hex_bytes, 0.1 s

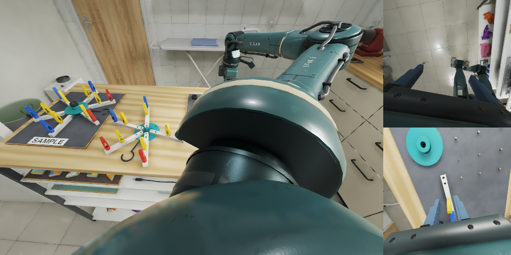R 161 358 611, -1 100 1, -6 1 -100, 31. L -374 294 -257, 0 100 0, 43 0 90, 110. Base. Head -65 45. Camera 459, 0 70 71, 100 0 0

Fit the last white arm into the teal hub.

7F68058A48008017F0B83800800800800800800000800800800800800
